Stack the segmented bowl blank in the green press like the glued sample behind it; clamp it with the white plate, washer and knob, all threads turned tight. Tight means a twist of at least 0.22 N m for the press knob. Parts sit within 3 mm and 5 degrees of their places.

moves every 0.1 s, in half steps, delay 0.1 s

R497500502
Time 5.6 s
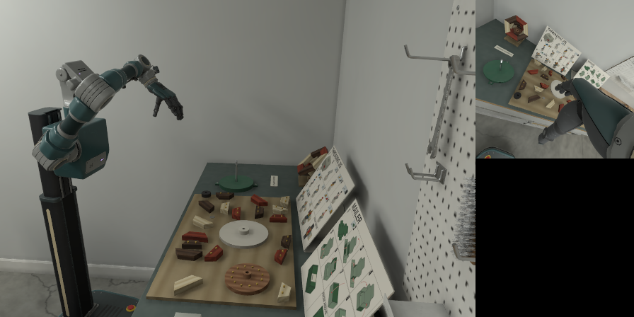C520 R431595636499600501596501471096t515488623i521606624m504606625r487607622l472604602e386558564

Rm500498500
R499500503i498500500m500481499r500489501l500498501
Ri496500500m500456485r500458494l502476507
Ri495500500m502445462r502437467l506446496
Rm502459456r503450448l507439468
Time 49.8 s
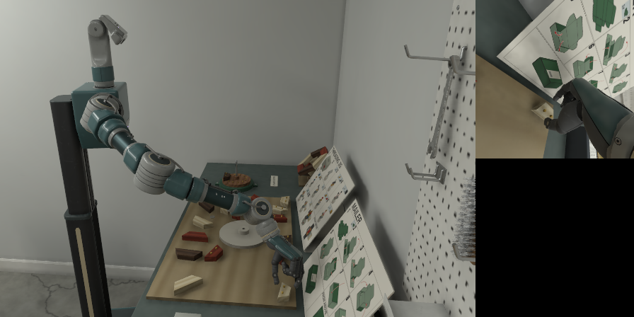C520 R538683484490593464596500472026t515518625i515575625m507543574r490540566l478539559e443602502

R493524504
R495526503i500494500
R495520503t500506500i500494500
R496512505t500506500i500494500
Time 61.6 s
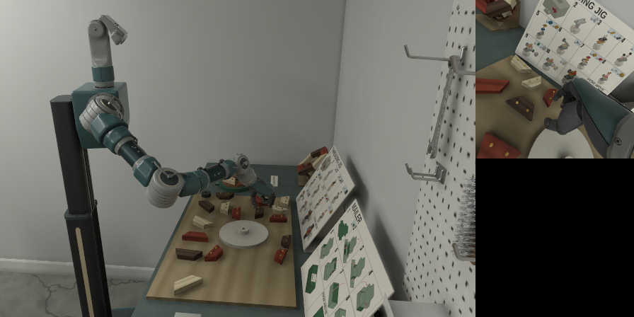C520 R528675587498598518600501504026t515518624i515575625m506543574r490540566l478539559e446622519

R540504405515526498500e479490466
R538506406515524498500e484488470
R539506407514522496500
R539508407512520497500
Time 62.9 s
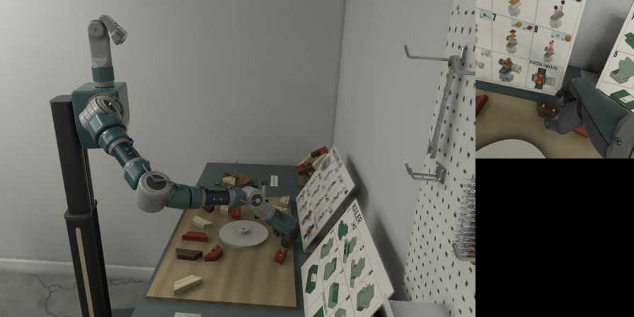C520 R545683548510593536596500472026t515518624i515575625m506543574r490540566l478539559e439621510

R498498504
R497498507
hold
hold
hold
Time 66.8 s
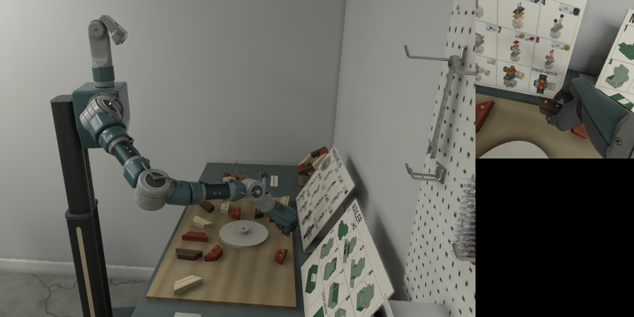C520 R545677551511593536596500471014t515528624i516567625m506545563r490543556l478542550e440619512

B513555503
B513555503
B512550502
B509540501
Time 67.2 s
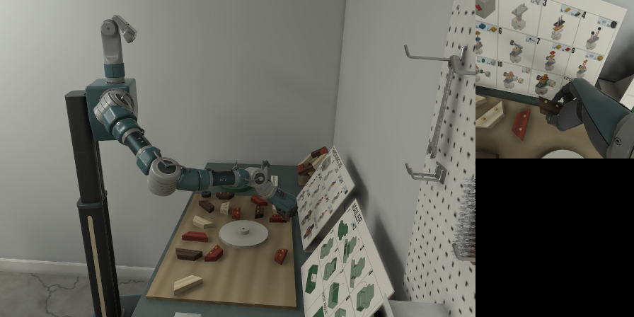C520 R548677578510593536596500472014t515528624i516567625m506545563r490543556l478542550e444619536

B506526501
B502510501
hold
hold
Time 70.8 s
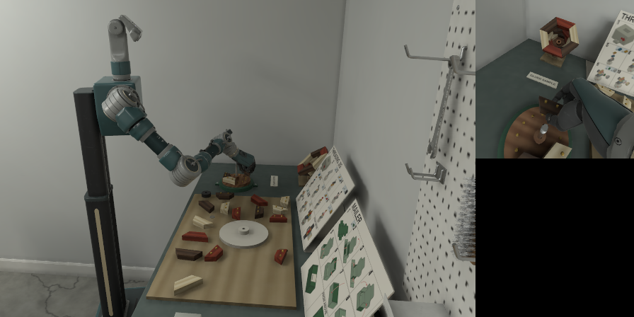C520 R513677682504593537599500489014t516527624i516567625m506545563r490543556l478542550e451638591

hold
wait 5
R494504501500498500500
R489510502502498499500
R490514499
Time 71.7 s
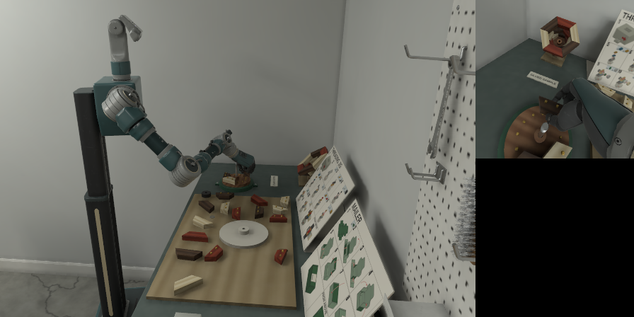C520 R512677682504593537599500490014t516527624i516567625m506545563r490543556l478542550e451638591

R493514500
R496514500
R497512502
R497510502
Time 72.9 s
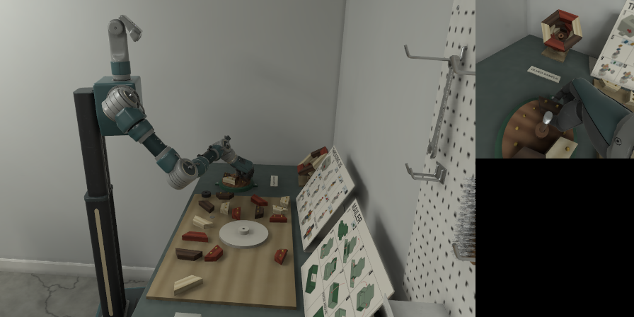C520 R511684682504592538599499490014t516528624i516567625m506545563r490543556l478542550e448641591

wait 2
Rt500508498i501492498
R499502503t500501500i500500501
Rt500499500i500501500
Rt500499500i500501500
Rt500498500i500502500
Rt500498500i500503500
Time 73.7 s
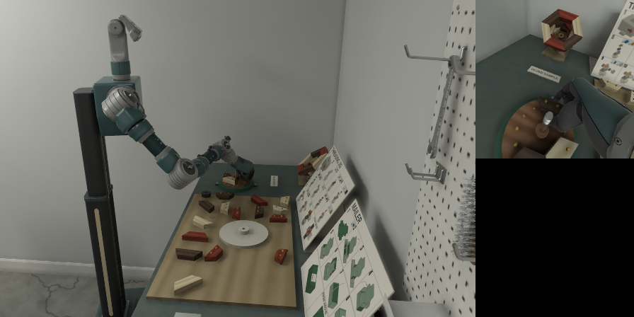C520 R511684682504592538599500490017t515525625i516569626m506545563r490543556l478542550e448641591

Rt500492500i500507500m500499504r500500503l500498503
Rt500493500i500505500m500500506r500499504l500499503
Rt500495500m500500506r500498507l501498506
Rm500500506l501499503
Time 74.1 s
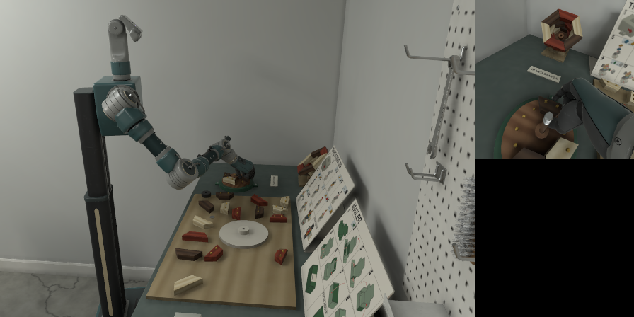C520 R511684682504592538599499490024t515521624i516575626m506545568r490542559l478541553e448641591

Rt499496500m500499505r500500503
Rm500499504r500500502l500500502
R498492497500498500500t499495500r500500502l500500503
R501480490498496501500t499494500r500500502l500500502
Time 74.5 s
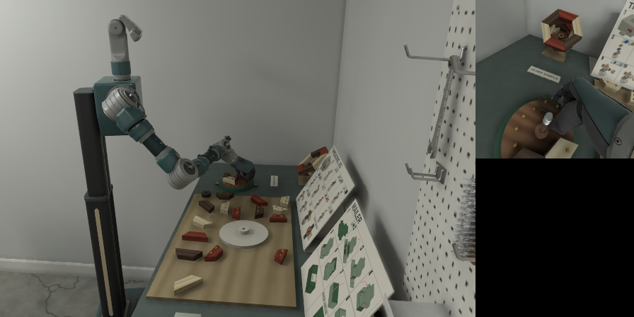C520 R511684682504592538600500490024t515521624i516575626m506544574r490541564l478540557e448641591

R508470479496494500500r500500502l500500502
R517466463493488500500t500499500r500499501
R523472450490480499500t501502500e526462451
R529482440486474500500l501500500
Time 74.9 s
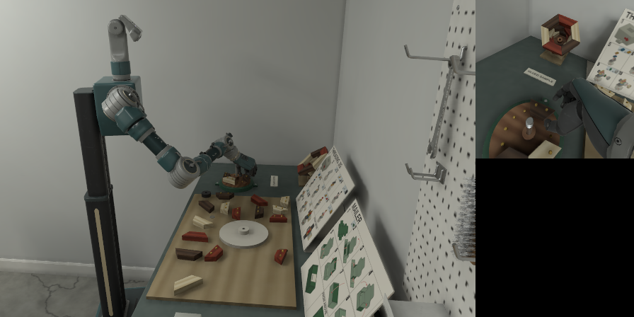C520 R514678676501594535600500497028t514516624i516575626m506543574r490540566l478539559e451638586

R529492437483470499500
R528496438483468499500
R525498442483468496500
R525500445482468494500
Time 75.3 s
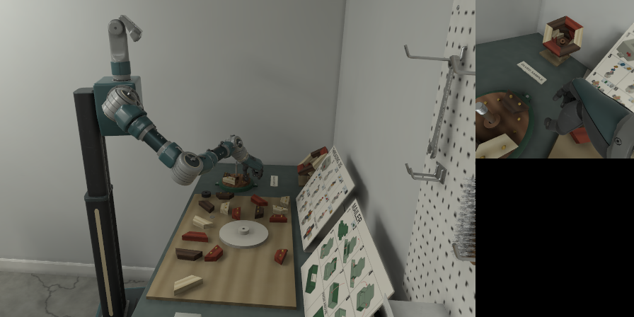C520 R520677661495597522598500520027t515518624i516575626m506543574r490540566l479539559e455629575

R524500448482468494500
R524498448484468493500
R522498449486468492500
R521500447485468491500
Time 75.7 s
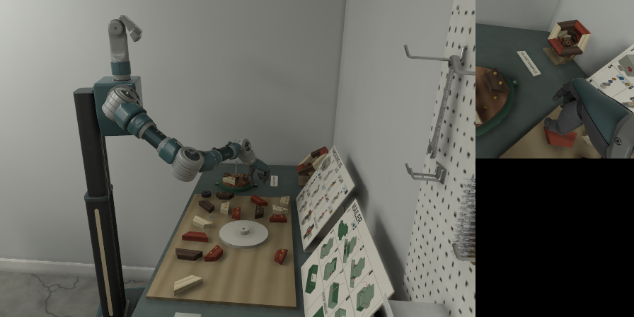C520 R526677649496599509590500543027t515518624i516575626m506543574r490540566l479539559e457622568

R521500447485468491500
R523500446485468491500
R523498446486468490500e504470476
R524498443487468487500
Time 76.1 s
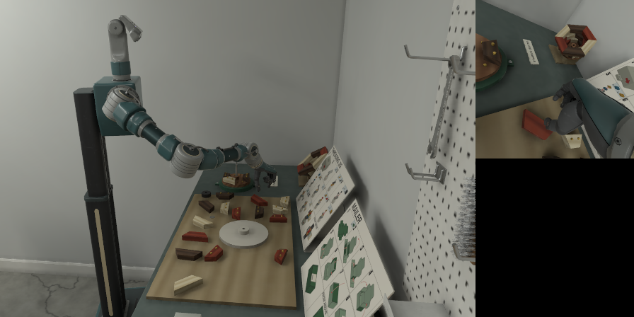C520 R531677636502600498577500564027t515518624i516575626m506543574r490540566l479539559e457616562

R525500435487468487500
R529504425487468487500
R529508425490472487500
R525516435494478490500
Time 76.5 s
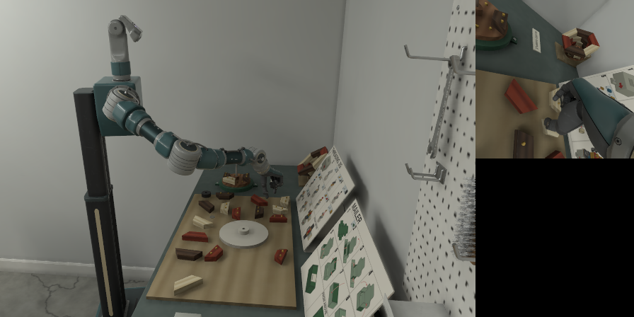C520 R538678621512599491560500580027t515518624i516575626m506543574r490540566l479539559e457611556

R518522453496484493500
R509526476495490496500
R502522492
hold
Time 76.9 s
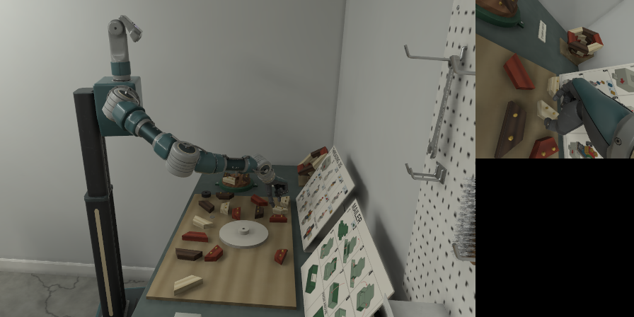C520 R542683612517598489551500586027t515518624i516575626m506543574r490540566l479539559e455612555

hold
hold
hold
R497510502t500505500i499494499
R495522503
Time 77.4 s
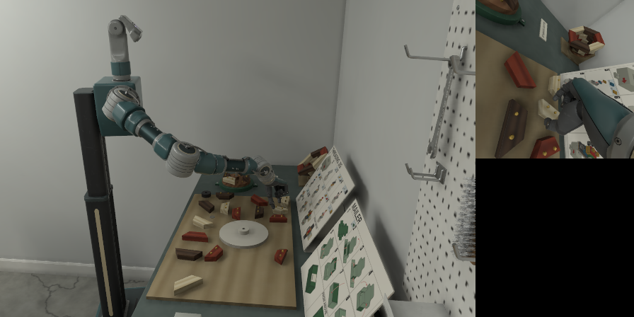C520 R542683611518598489551500586027t515518624i516575626m506543574r490540566l479539559e455612556

R495526503i500494500
R497520502501502497500t500504500i500496500
R497512502i500496500
R496504500500500500500t500504500i500495500
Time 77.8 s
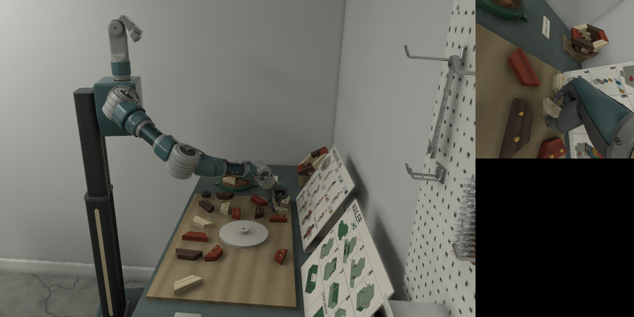C520 R542688611518598489552500586018t515523624i515569625m506543574r490540566l479539559e455615557

Rt500504500i500495500
Rt500503499i500497499
Rt500509498i501492497m500500498r500501498l500500498
Rt501514496i502486495m500500497r500500497
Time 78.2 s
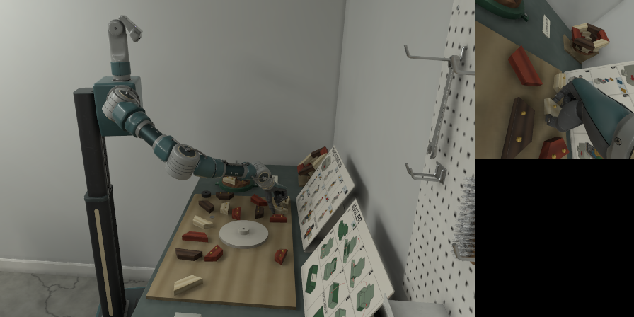C520 R541689611518598490552500586016t515525624i515567626m506543574r490540566l479539559e455615557

R497496502t501515496i502486496m500500497r500500497l501500497
R498482504t501515496i502486496m500500497r500500497
R497464507m500500497r500500497l501500498
R491448524m500500497r500500497l500500498e509474492
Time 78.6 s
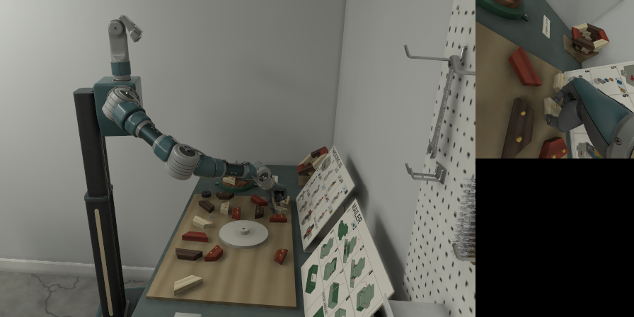C520 R541688611518598489552500586014t515526624i515566625m506544571r490540562l479540556e455615557

R486444546m500500497r500500497l500500498
R480456574500502500500
R473476597m500500497r500501497l500501498
R470490608500502500500
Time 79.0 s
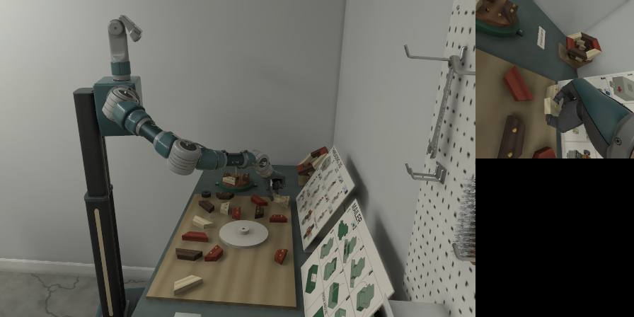C520 R539678620518598489552500585014t515526624i515566625m506544567r490540559l479540554e457610556

R471492610m500500497l500501498
R470492608499502498500
R469492606m500501498r499501499l500501499e522512559
R469494606502502499500e521512565
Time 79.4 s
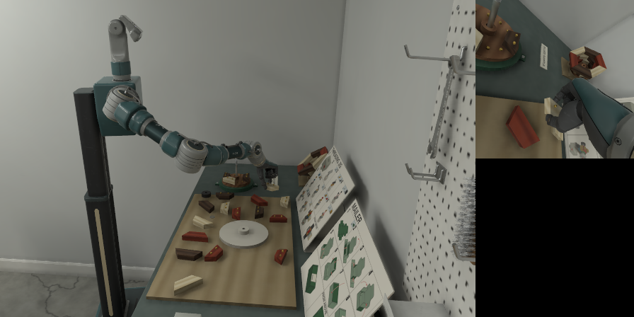C520 R534676644518598489554500584014t515526624i515566625m507544564r490541557l479541552e462613567

R470494608502504499500e518514571
R469496606r500502499e516514575
R469494606500502500500
R468492604
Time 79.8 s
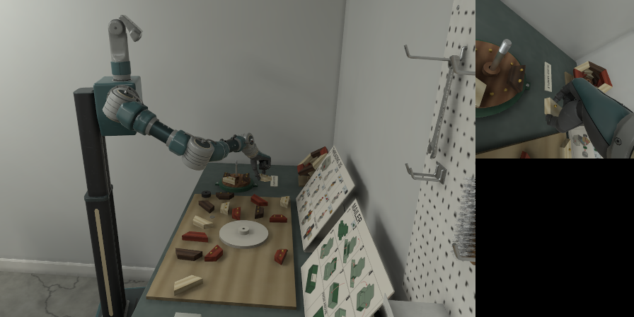C520 R528675667518598489555499583014t515526624i515566625m507545563r490542556l478542551e466616582

R463494603499502498500
R450494597501502497500
R439494587502502499500
R430498562500502500500e494510539
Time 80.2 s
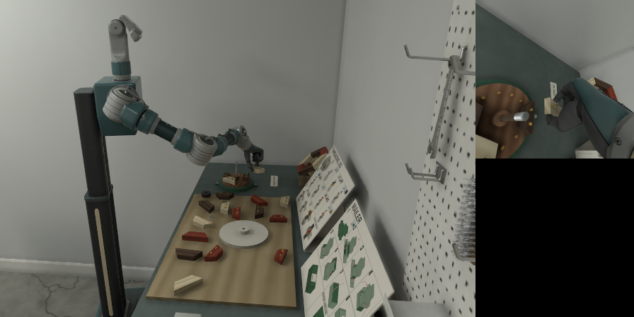C520 R521674689519598488557499582014t515526624i515566625m507545563r490543556l478542551e467619599

R428504535499502498500
R442512513
R462518500
R482514497
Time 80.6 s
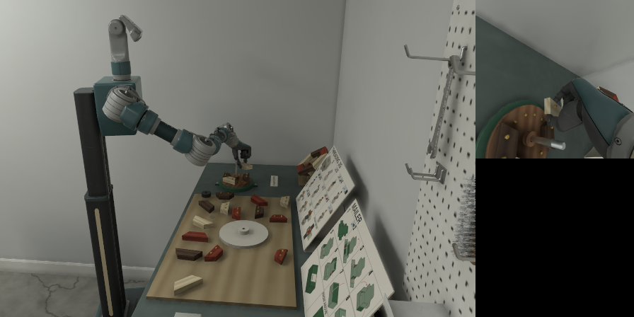C520 R507675698519597488558498582014t515526624i515566625m507545563r490543556l478542551e465622604

hold
hold
hold
hold
hold
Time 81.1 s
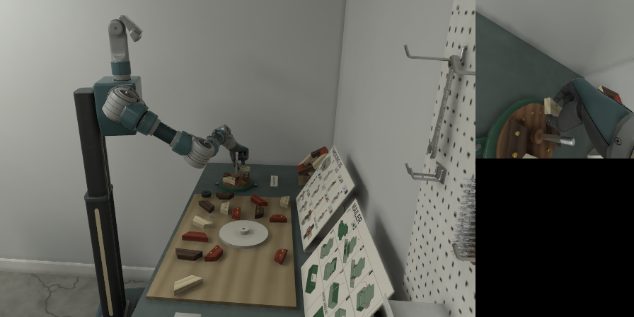C520 R505677698519597488558499582014t515526624i515566625m507545563r490543556l478542551e464624603

hold
hold
R498500501
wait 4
R497504499498502501500
R496510498
R494514499498502501500
R496516498
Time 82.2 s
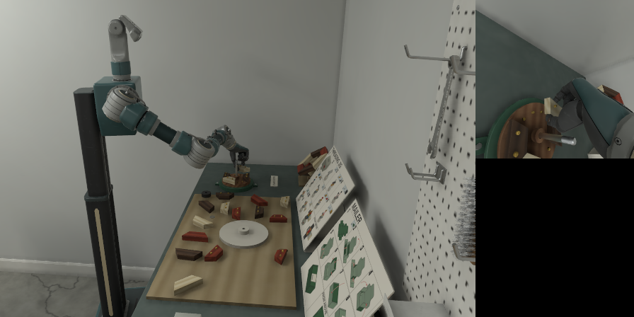C520 R505678698518597488558499581014t515526624i515566625m507545563r490543556l478542551e464624603

R496516498
R496514498
R494508499
R497506499
